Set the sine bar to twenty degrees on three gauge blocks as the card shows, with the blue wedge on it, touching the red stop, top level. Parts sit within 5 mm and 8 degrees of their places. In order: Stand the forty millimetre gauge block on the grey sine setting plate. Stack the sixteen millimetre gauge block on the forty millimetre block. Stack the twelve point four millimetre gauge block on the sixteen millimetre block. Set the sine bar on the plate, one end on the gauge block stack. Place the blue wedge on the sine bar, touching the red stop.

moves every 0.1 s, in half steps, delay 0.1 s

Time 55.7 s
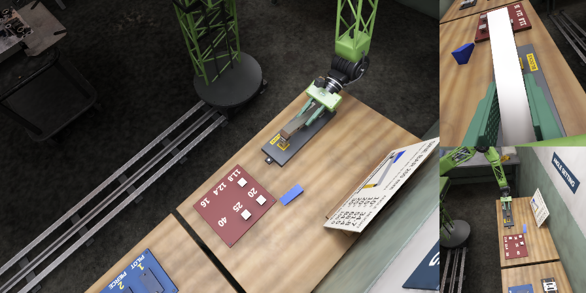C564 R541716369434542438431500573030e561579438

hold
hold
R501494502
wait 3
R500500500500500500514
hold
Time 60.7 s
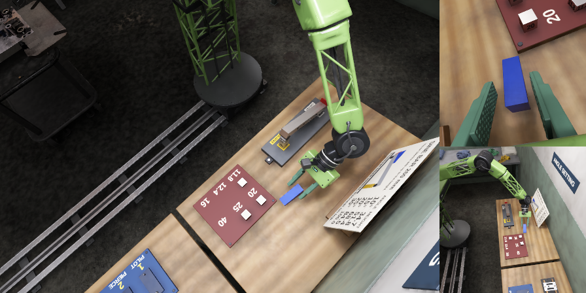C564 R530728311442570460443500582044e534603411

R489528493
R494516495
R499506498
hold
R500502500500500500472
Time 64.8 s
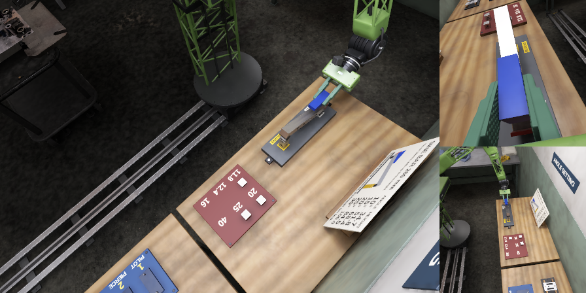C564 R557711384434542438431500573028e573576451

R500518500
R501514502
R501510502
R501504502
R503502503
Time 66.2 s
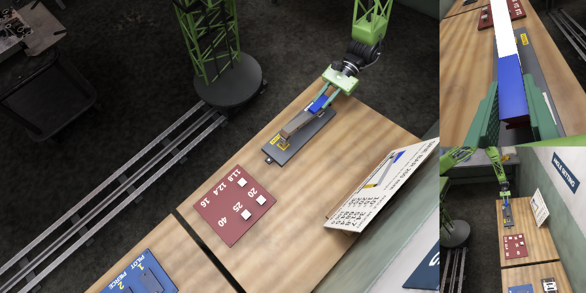C564 R557715385434542438431500573028e574579450

hold
hold
hold
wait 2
R504492505
R510480512500500500528
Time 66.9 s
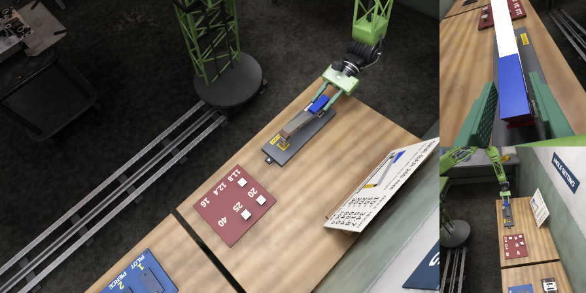C564 R557715385434542438431500573042e574579450

R519458521
R527442527
R533430532
R532430530
R531436528
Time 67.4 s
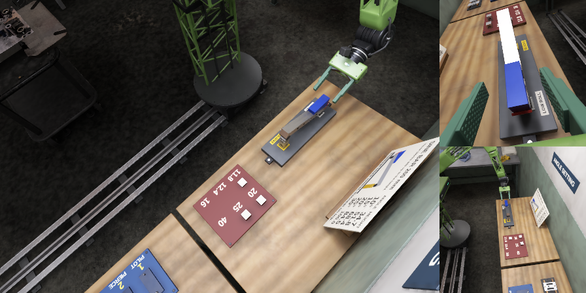C564 R564702391434542438431500573070e575566461

R526444523
R518460518
R512476511
R506490505
hold
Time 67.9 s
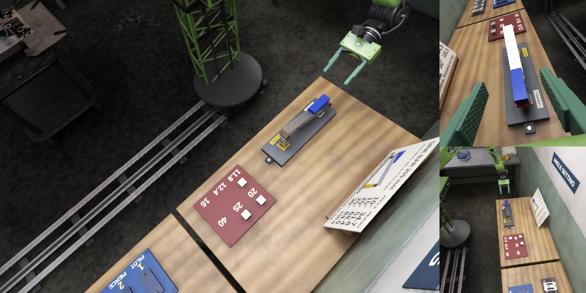C564 R569690396434542438431500573070e574559468

hold
hold
hold
hold
hold
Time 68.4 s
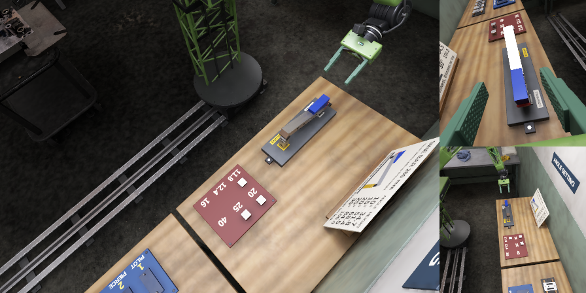C564 R569690396434542438431500573070e574559467

hold
hold
hold
hold
hold
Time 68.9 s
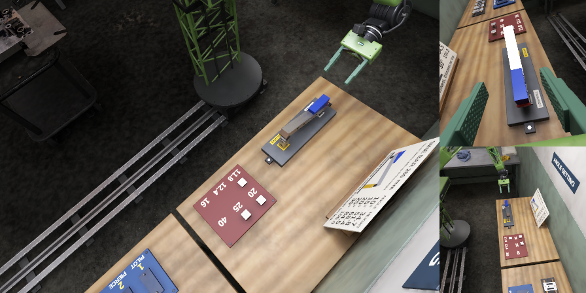C564 R569690396434542438431500573070e574559467

done
